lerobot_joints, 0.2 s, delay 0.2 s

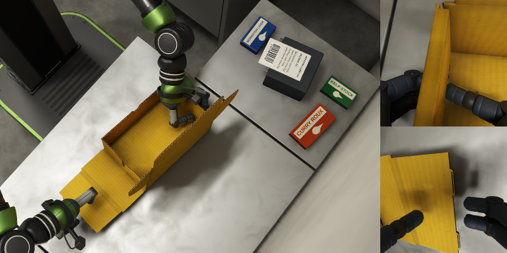R joints 25 14 65 55 -101 71, 504 -273 818, 2 33 -95, -9 -94 -33, 46, tips 0 -32 129, 12 31 131, -12 31 131. L joints -11 -1 77 48 -47 62, 554 87 784, 57 1 -82, -1 -100 -2, 3, tips 0 8 125, 12 -12 129, -12 -12 126. Torso joints 721. Base. Camera 764 -189 2030, -16 19 -97, 76 65 1
{"right_j1.pos": 24.8, "right_j2.pos": 14.0, "right_j3.pos": 64.9, "right_j4.pos": 55.2, "right_j5.pos": -100.6, "right_j6.pos": 70.7, "right_grip.pos": 36, "right_thumb_x.pos": 0.0, "right_thumb_y.pos": -32.1, "right_thumb_z.pos": 129.1, "right_index_x.pos": 11.5, "right_index_y.pos": 31.2, "right_index_z.pos": 131.0, "right_middle_x.pos": -11.5, "right_middle_y.pos": 30.9, "right_middle_z.pos": 130.5, "left_j1.pos": -10.6, "left_j2.pos": -1.0, "left_j3.pos": 77.0, "left_j4.pos": 47.7, "left_j5.pos": -47.2, "left_j6.pos": 62.0, "left_grip.pos": 2, "left_thumb_x.pos": 0.0, "left_thumb_y.pos": 8.3, "left_thumb_z.pos": 125.3, "left_index_x.pos": 11.5, "left_index_y.pos": -12.0, "left_index_z.pos": 129.1, "left_middle_x.pos": -11.5, "left_middle_y.pos": -11.8, "left_middle_z.pos": 126.2, "t1.pos": 721.0, "forward.pos": 0.0, "left.pos": 0.0, "turn_left.pos": 0.0}

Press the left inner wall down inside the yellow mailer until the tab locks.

{"right_j1.pos": 24.3, "right_j2.pos": 15.6, "right_j3.pos": 59.4, "right_j4.pos": 53.7, "right_j5.pos": -98.6, "right_j6.pos": 66.4, "right_grip.pos": 37, "right_thumb_x.pos": 0.0, "right_thumb_y.pos": -31.7, "right_thumb_z.pos": 128.9, "right_index_x.pos": 11.5, "right_index_y.pos": 31.3, "right_index_z.pos": 130.9, "right_middle_x.pos": -11.5, "right_middle_y.pos": 31.4, "right_middle_z.pos": 130.9, "left_j1.pos": -10.3, "left_j2.pos": -0.5, "left_j3.pos": 73.6, "left_j4.pos": 51.2, "left_j5.pos": -45.8, "left_j6.pos": 57.4, "left_grip.pos": 0, "left_thumb_x.pos": 0.0, "left_thumb_y.pos": -1.4, "left_thumb_z.pos": 119.2, "left_index_x.pos": 11.5, "left_index_y.pos": -1.4, "left_index_z.pos": 124.5, "left_middle_x.pos": -11.5, "left_middle_y.pos": -1.3, "left_middle_z.pos": 124.0, "t1.pos": 719.8, "forward.pos": 0.1, "left.pos": 0.1, "turn_left.pos": 0.0}
